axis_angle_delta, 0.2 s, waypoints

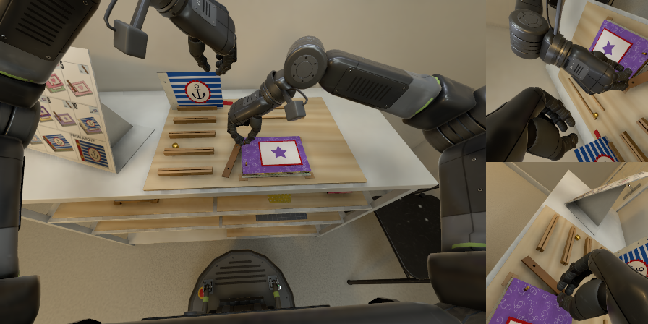R 445 -27 939, 0 -1 -100, 14 99 -1, 1, tips 15 39 124, 23 54 125, 6 55 125, -10 40 61, -21 40 55. L 519 40 1095, 55 15 -82, -3 99 16, 10, tips 15 -35 124, 21 -59 126, 4 -59 125, -12 -60 122, -28 -62 109. Base. Head -3 47. Camera 142 -5 1270, 57 -4 -82, -5 -100 1

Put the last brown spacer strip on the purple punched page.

right position: 0.1 -0.4 -1.1; rotation: 0.00 0.00 1.00 4.6; gripper: 0.0; thumb: 0.0 0.2 0.1; index: 0.1 -0.3 0.0; middle: 0.0 -0.3 0.1; ring: 0.0 0.0 0.5; little: 0.1 -0.1 0.4
left position: 0.0 0.0 0.0; rotation: 0.33 0.92 0.22 0.4; gripper: 1.0; thumb: 0.0 0.0 0.0; index: 0.0 0.1 -0.1; middle: 0.0 0.0 0.0; ring: 0.0 0.0 0.0; little: 0.0 0.0 0.0
base: 0.0 0.0 0.0
